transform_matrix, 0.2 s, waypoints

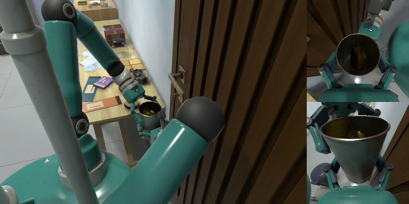R 342 237 153, -5 96 -26, 100 5 0, 85. L 342 231 203, 35 -72 -60, -90 -44 1, 96. Camera 125 -359 771, 28 73 -62, 93 -37 -1
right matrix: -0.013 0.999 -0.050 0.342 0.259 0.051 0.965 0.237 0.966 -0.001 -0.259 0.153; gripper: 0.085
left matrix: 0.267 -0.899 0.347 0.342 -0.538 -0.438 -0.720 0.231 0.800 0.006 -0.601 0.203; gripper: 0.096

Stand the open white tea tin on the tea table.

right matrix: -0.013 0.999 -0.049 0.341 0.259 0.051 0.965 0.237 0.966 -0.001 -0.259 0.154; gripper: 0.076
left matrix: 0.261 -0.899 0.352 0.342 -0.540 -0.438 -0.719 0.232 0.800 -0.002 -0.600 0.203; gripper: 0.056
